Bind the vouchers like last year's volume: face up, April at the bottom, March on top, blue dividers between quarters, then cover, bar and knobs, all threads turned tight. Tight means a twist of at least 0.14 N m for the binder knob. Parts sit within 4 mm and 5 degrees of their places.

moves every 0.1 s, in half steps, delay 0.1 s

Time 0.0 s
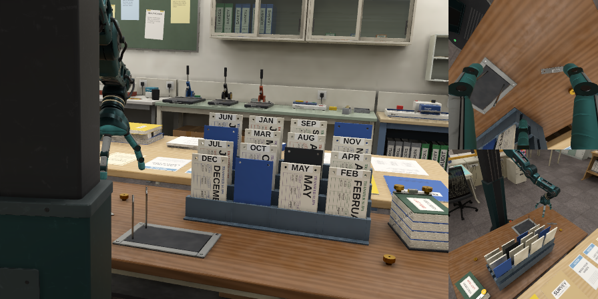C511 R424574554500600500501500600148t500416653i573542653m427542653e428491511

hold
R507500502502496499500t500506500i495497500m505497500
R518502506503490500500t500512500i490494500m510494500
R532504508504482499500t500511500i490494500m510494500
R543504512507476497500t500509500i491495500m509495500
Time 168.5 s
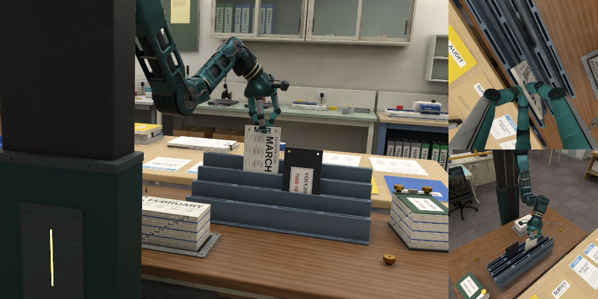C511 R529546589519598504405519475001t500494651i513507653m494503650e469523533

R490416498497498497500
R477416490492494493500
R446450477480488485500
R419494463468480477500
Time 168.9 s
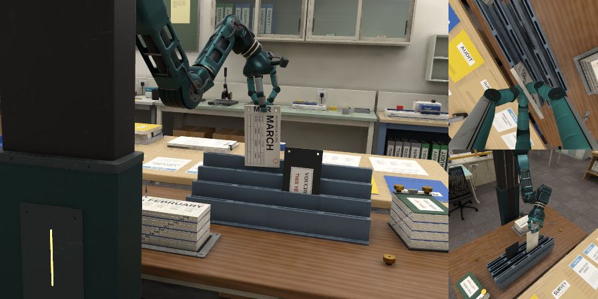C511 R527530588522598502406521472001t500494651i513507653m494503650e471519538

R404530457462478472500
R402548455461476470500t500520487
R406560453460476473500
R410562452460476473500
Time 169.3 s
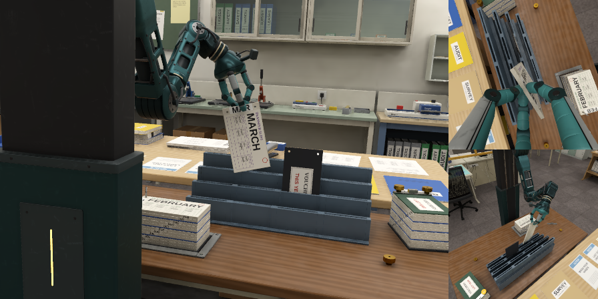C511 R509533579541590483417529452001t500494651i513507653m494503650e455527531

R414562451462476474500
R417560451462474474500
R419556450460474476500
R420556451460474479500i476486481
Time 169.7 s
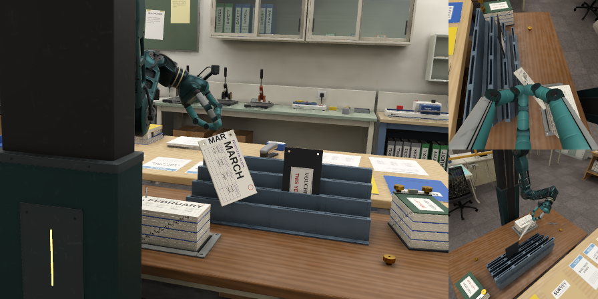C511 R491545568562572470434527430000t500494651i506504650m495503650e443534512

R423554452461476480500
R440544461468480482500t500501501i499500502m501499502
R471522480
R493506495496500501500t500502501i498499501
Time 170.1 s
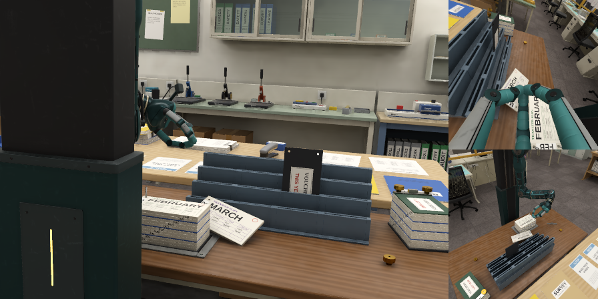C511 R476555558579551466453515413000t500494652i507504651m494503651e441536500

Rt500506497i493496496m506496496
R500500500500500500500t500506497i493496496m507496496
Ri494496497m506496497
R503502497503504500500t500502498i497498498m503498498
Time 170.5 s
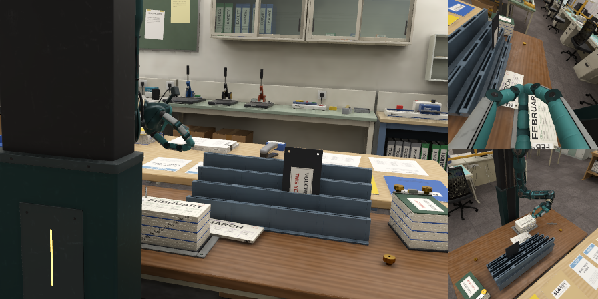C511 R475556557579550465453514413000t500493653i507504653m493504653e441536500

R510506497508510504500t500493499i505503499m494503499
R517510496513516507500t500484500i513507499m487508499
R521514494516520510500t500488499i514508500m485508500
R527516492520526512500t500488500
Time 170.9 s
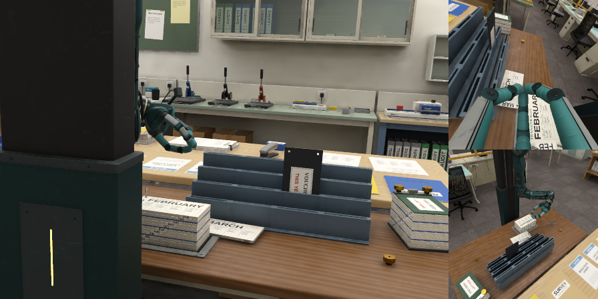C511 R476557557576554463447517417008t500487652i511506652m490506652e441536500

R530520489523530512500
R534522488527534514500
R537522488530536515500
R538524487530538515500
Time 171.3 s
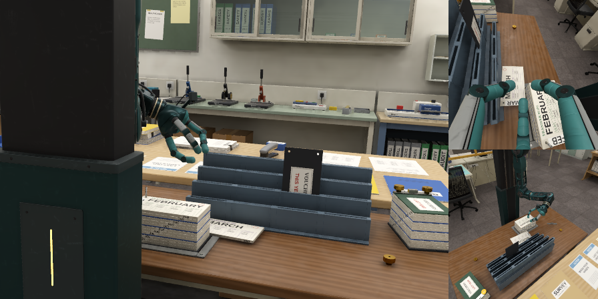C511 R482562554561567458429524434033t500475652i521512653m478512653e442536502

R538524487530536515500
R538524487530536515500
R537526486530538515500
R537526486530538515500
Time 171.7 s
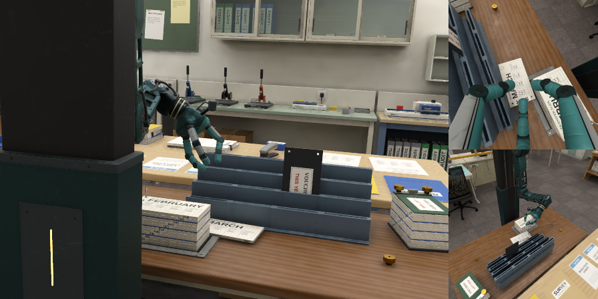C511 R490568552541582461411526462034t500475652i522513653m478513653e444536503

R539528484531538513500
R539530484531536513500
R537532483530536515500
R536536484530538515500
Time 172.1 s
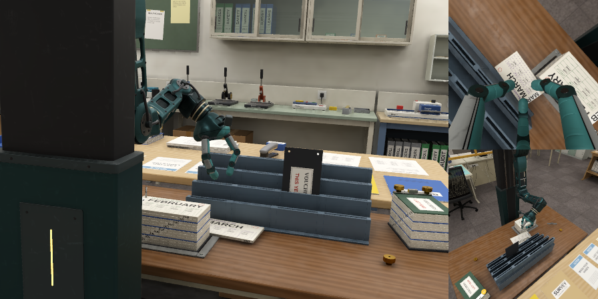C511 R498574549521594472402521495034t500475652i522513653m478513653e446536503

R536542484528538513500
R534554485528536513500
R533566486527534511500
R524574488519524508500
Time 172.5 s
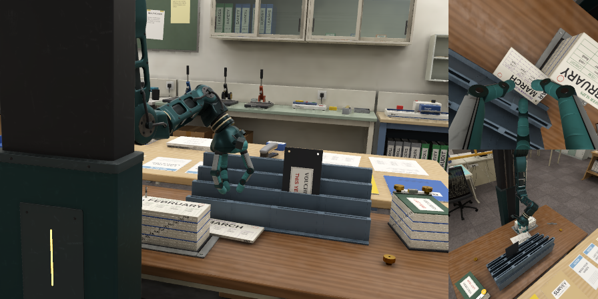C511 R505584546505599490404507525034t500475652i522513653m478513653e448536502

R515574493511514504500
R505566496506506501500
R502556499
R500546500
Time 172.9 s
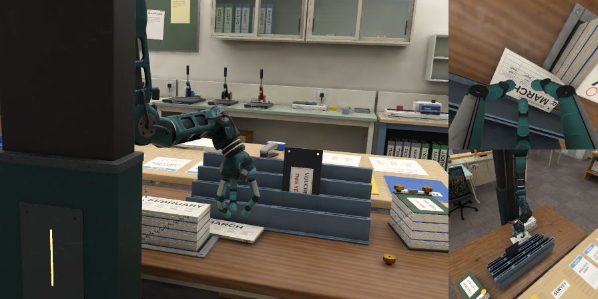C511 R509599544500600500407500538034t500475652i522513653m478513653e449536502

R500536500500500500500
R500524500
hold
hold
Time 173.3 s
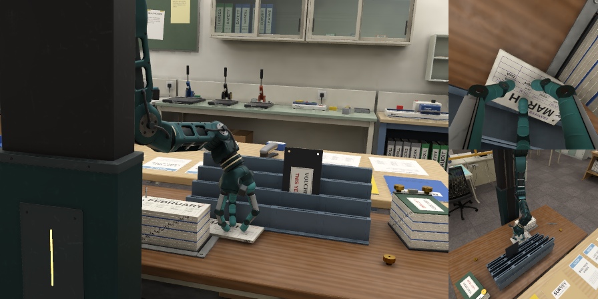C511 R509608544500600500408500538034t500475652i522513653m478513653e450536502

hold
hold
R500504500
R500510500
R500512500
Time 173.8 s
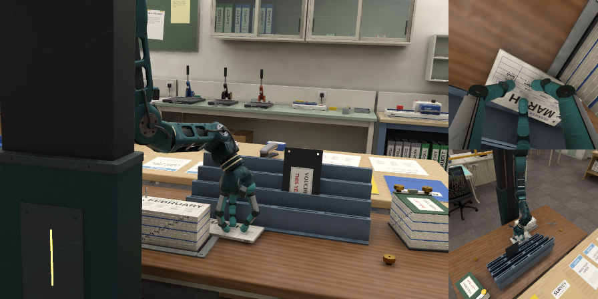C511 R509608544500600500407500538033t500475652i522513652m478512652e450536503

R500510500
R503508497
R509506495
R516506495
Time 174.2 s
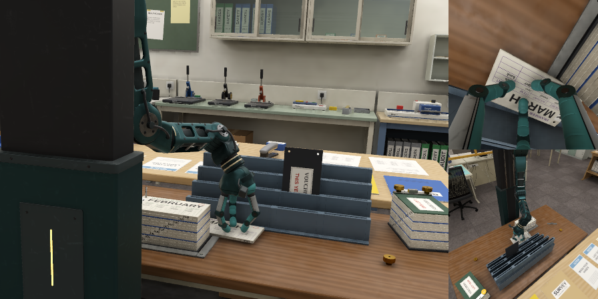C511 R509608544500600500407500538033t500475652i521512652m479512652e450536503

R519506492
R522504490i501501501m499501501
R527504489
R528506490m498501501
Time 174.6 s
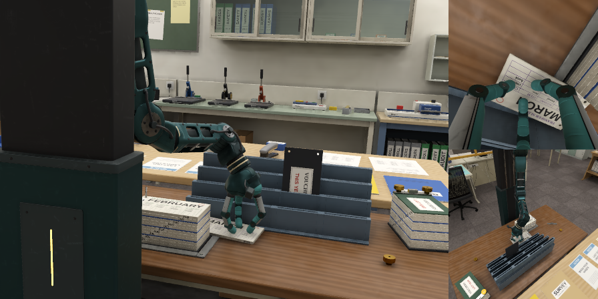C511 R513608543500600500407499538033t500475652i522513652m479512652e452535503

R527506492
R524504491
R521504491
R513504494
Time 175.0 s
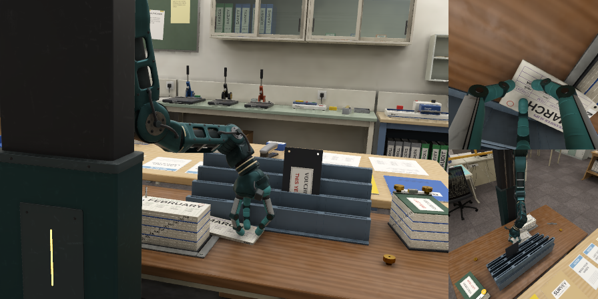C511 R519608541500600500407499538034t500475652i522513653m478512652e454535505

R506504498m498501502
hold
hold
R500488500t500501500i498499500m499500501
R496472501t500505500i495497500m503498500
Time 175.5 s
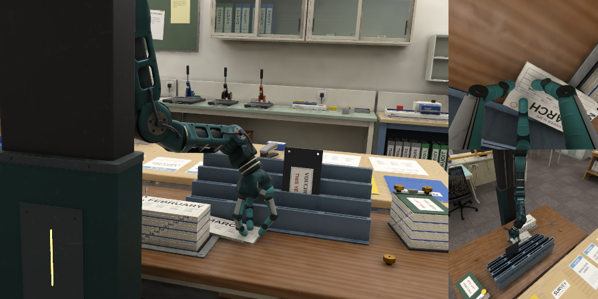C511 R520608541500600501407500538034t500475652i522513653m479512653e455535505

R488458507500496500500
R476450514500490500500t500503499i495497498m507496497
R452454526497480500500t500509496i487493493m514492493
R429464539498470501500t500501500i500500499m501500500
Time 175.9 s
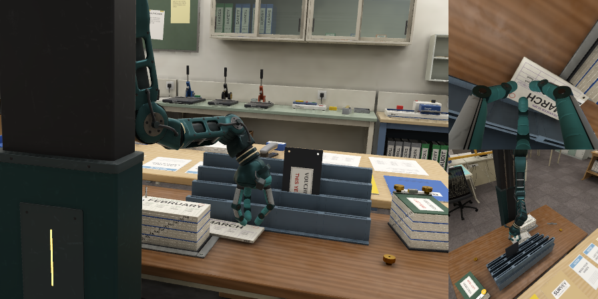C511 R518600542500600500406500535025t500479652i518510653m482511652e453535503

R411476549498462501500i503502502
R398486551498458501500
R392496551501458502500t500498501i503502502
R393502545501458502500
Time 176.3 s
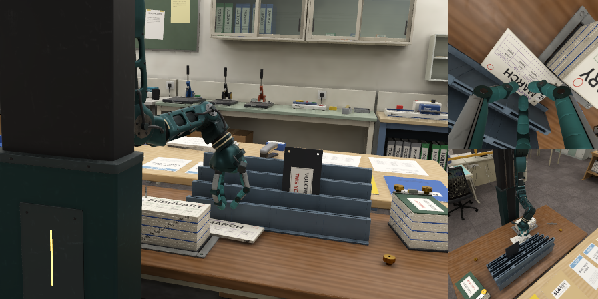C511 R500594552501600499400501509022t500481652i517510652m483510652e446536499

R399514537501462502500
R411526530501466502500
R438540519500476503500
R465552510501488502500
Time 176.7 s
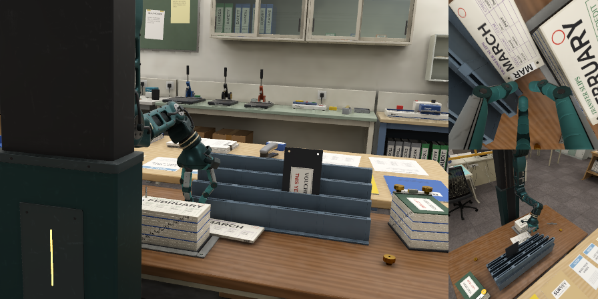C511 R478597560501600499402501481023t500480652i518510653m483510652e443536494

R485554504503496503500
R494546499
R500536500
R500528500
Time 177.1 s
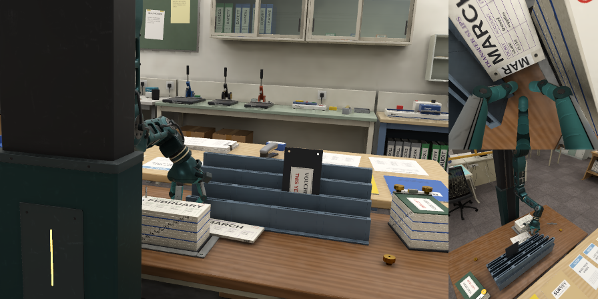C511 R473607561500600499403500476023t500480652i518510653m483510652e443536494

R500516500
hold
hold
R506498498500498500500
